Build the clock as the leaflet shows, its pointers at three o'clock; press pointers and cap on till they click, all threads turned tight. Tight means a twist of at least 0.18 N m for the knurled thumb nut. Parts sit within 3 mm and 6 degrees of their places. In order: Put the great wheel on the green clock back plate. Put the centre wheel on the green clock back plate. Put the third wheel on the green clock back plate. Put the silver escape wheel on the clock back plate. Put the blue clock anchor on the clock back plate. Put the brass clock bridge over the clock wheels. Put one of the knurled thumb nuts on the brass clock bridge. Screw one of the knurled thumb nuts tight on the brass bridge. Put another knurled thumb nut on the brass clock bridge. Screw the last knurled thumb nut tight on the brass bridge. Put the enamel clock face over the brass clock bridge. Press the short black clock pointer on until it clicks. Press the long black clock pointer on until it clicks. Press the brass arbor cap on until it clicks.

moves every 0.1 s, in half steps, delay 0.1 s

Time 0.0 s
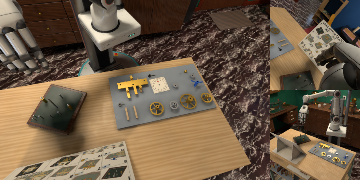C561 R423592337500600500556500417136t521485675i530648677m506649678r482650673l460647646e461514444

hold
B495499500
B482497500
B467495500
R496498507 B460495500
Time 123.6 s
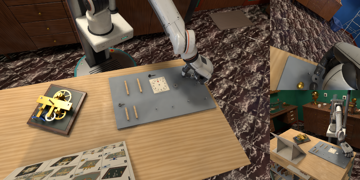C561 R586662362500600499600500494008t524545654i525585656m509562600r486557589l470556580e488548422

Rm500500496r500501496l500501497
R497502500m500500496r500501496l500501497
hold
Rm500501497r499501497l500501498
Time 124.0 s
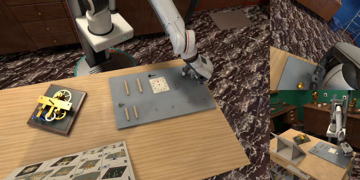C561 R586663362500600500600500494008t525545654i526585656m509562594r486558584l470558576e488548422

R497500500
Rr499502498
hold
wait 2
R497492500
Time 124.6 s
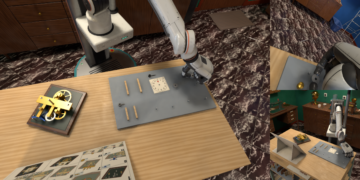C561 R586662362500600500600500495008t525545654i526585656m509563592r485560581l469559574e488548422

R497484500
R499478501
R496476501
R487466499500502500500
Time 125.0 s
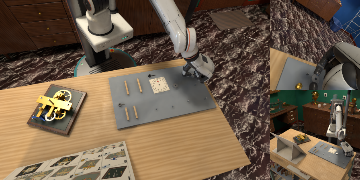C561 R585658362500600499600500494008t525545654i526585656m509563592r485560581l469559574e487547423

R474456492500506500500
R447452485500514500500
R420456476501522501500
R401462470503530500500
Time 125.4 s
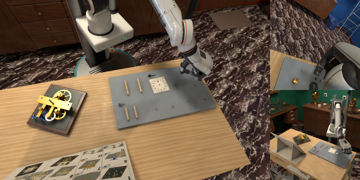C561 R575650359500600499599500485008t525545654i526585656m509563592r485560581l469559574e479541428

R395470467500532500500
R392476467499530501500
R391480466500530503500
R391484466501532504500
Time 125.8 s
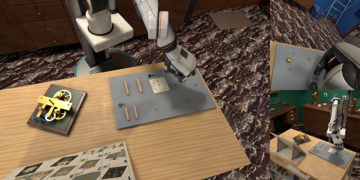C561 R553645351501600499592498462008t525545654i526585656m509563592r485560581l469559574e467536436

R392488467500532503500
R391488466500532503500
R392490467500530503500
R392492467500530503500
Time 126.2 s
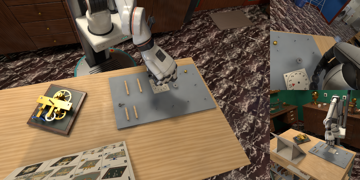C561 R528642343502600500579499439008t525545654i526585656m509563592r485560581l469559574e460533443

R391492466500532503500
R389494465501532504500
R391496466500532506500
R391496466499532504500
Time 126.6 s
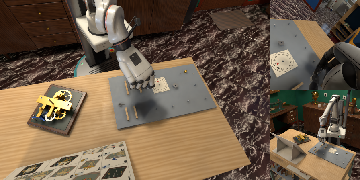C561 R507641336501600500565499424008t525545654i526585656m509563592r485560581l469559574e455532447

R392496467500532503500
R391498466500532503500
R394500466500532503500
R391500466499532504500
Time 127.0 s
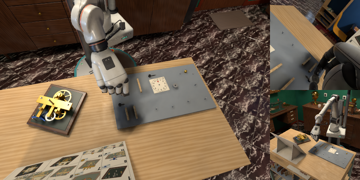C561 R485641329502600500545499411008t525545654i526585656m509563592r485560581l469559574e453532448

R389502465499532504500
R391502466501532504500
R392504467501532504500
R391506466499532504500
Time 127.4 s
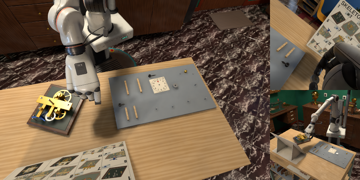C561 R458641320501600501519500402008t525545654i526585656m509563592r485560581l469559574e451532445

R394508466499532504500
R403508470499528504500
R416512474499524504500
R442518482499518504500
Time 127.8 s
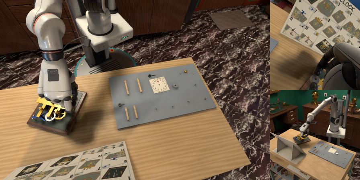C561 R441643314501600500501500400008t525545654i526585656m509563592r485560581l469559574e448534439

R465522491500510503500
R482516496
R494504497499502501500
hold
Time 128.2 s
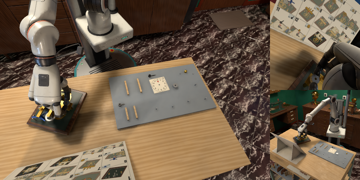C561 R436646312500600500496500400008t525545654i526585656m509563592r485560581l469559574e447534436

hold
R500500503499500501500
hold
R500500503
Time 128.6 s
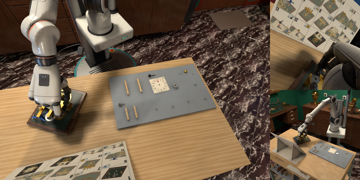C561 R436646313500600500496500400008t525545654i526585656m509563592r485560581l469559574e447534436

R500504503
R500506503
R501506501
R500504500
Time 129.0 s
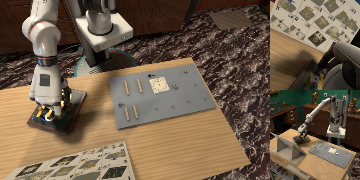C561 R436648313499600500496500400008t525545654i526585656m509563592r485560581l469559574e447534436

R499504501
R499504501
R501504501
R501506501
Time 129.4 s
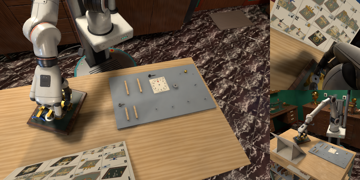C561 R436648313500600500496500400008t525545654i526585656m509563592r485560581l469559574e447534435

R500498500
hold
hold
hold
hold
